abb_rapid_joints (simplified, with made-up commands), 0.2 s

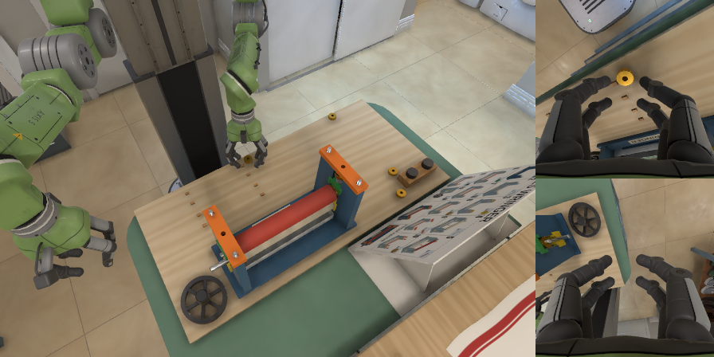R joints 20 0 94 17 123 144 -156, 517 -357 263, 0 1 -100, -20 -98 0, 33, tips 18 -25 147, 18 24 146, -18 24 147, -18 -24 146. L joints -33 -41 45 96 144 111 56, 325 42 43, 15 -9 -99, 50 86 0, 39, tips 19 28 147, 18 -28 147, -18 -27 147, -18 27 147. Torso joints 835. Base. Camera 851 -181 800, -48 26 -83, 51 86 -3
T_ROB_R: MoveAbsJ [20.2,0.0,94.1,16.7,123.4,143.9,-155.6], v10, fine, tool0;
T_ROB_R: g_MoveTo 32.6;
T_ROB_R: Set_thumb [18.4,-24.6,146.8];
T_ROB_R: Set_index [18.4,24.0,146.5];
T_ROB_R: Set_middle [-18.4,24.4,146.6];
T_ROB_R: Set_ring [-18.4,-23.9,146.5];
T_ROB_L: MoveAbsJ [-32.7,-40.8,45.4,96.3,143.6,111.0,56.5], v10, fine, tool0;
T_ROB_L: g_MoveTo 39.3;
T_ROB_L: Set_thumb [18.7,27.7,146.9];
T_ROB_L: Set_index [18.4,-27.5,146.6];
T_ROB_L: Set_middle [-18.4,-27.2,146.6];
T_ROB_L: Set_ring [-18.4,27.2,146.7];
Set_torso [835.0];
Set_base [0.0,0.0,0.0];

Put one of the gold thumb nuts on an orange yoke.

T_ROB_R: MoveAbsJ [20.2,-0.1,94.2,16.7,123.4,143.9,-155.6], v10, fine, tool0;
T_ROB_R: g_MoveTo 32.4;
T_ROB_R: Set_thumb [18.4,-24.3,147.0];
T_ROB_R: Set_index [18.4,24.3,146.5];
T_ROB_R: Set_middle [-18.4,24.7,146.7];
T_ROB_R: Set_ring [-18.4,-24.2,146.5];
T_ROB_L: MoveAbsJ [-32.6,-40.2,43.7,95.7,144.8,108.6,57.9], v60, fine, tool0;
T_ROB_L: g_MoveTo 38.5;
T_ROB_L: Set_thumb [18.8,25.8,146.9];
T_ROB_L: Set_index [18.4,-26.1,146.6];
T_ROB_L: Set_middle [-18.4,-25.8,146.6];
T_ROB_L: Set_ring [-18.4,25.8,146.7];
Set_base [0.1,0.0,0.0];
